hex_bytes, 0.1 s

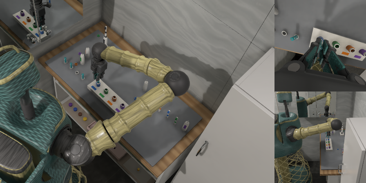R -30 1558 1143, 0 100 1, 71 1 -70, 7. Base. Camera 1688, 10 82 56, 99 -13 0

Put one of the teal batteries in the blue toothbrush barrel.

80580282A800800800FF4800800800
